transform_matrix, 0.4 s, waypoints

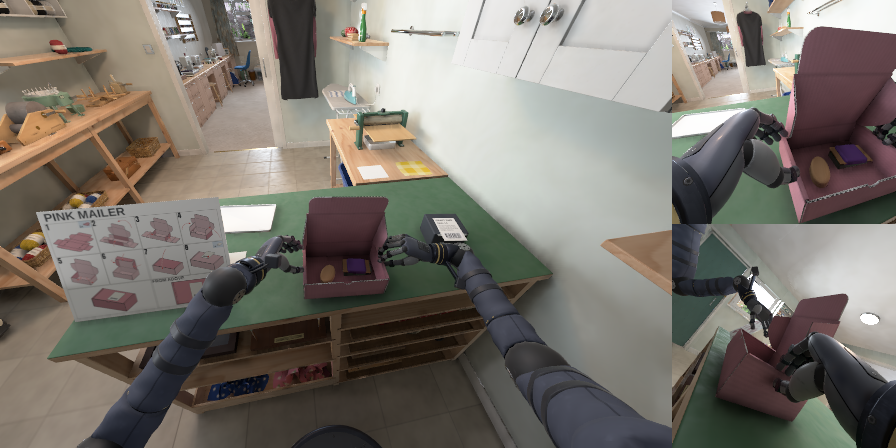R 552 -171 72, 10 81 -57, 7 57 82, 11, tips 15 33 125, 21 59 125, 2 58 123, -13 61 122, -28 63 109. L 529 78 130, 29 -58 -76, -95 -13 -27, 50, tips 15 -14 125, 21 -79 125, 4 -79 125, -12 -80 122, -27 -81 109. Base. Head -3 42. Camera 130 -3 606, 75 -4 -67, -5 -100 0
right matrix: -0.993 0.072 0.098 0.552 0.122 0.569 0.814 -0.171 0.003 0.819 -0.573 0.072; gripper: 0.011; thumb: 0.015 0.033 0.125; index: 0.021 0.059 0.125; middle: 0.002 0.058 0.123; ring: -0.013 0.061 0.122; little: -0.028 0.063 0.109
left matrix: -0.062 -0.955 0.291 0.529 -0.802 -0.126 -0.584 0.078 0.595 -0.270 -0.757 0.130; gripper: 0.050; thumb: 0.015 -0.014 0.125; index: 0.021 -0.079 0.125; middle: 0.004 -0.079 0.125; ring: -0.012 -0.080 0.122; little: -0.027 -0.081 0.109
base: 0.000 0.000 0.000
head: -0.053 0.731

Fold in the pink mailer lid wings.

right matrix: -0.992 0.086 0.093 0.553 0.126 0.580 0.805 -0.171 0.016 0.810 -0.586 0.061; gripper: 0.000; index: 0.021 0.055 0.124; middle: 0.005 0.045 0.118
left matrix: -0.124 -0.876 0.467 0.553 -0.754 -0.223 -0.618 0.046 0.645 -0.429 -0.633 0.145; gripper: 0.049; index: 0.022 -0.079 0.125; middle: 0.004 -0.080 0.125; ring: -0.012 -0.079 0.122; little: -0.028 -0.081 0.109
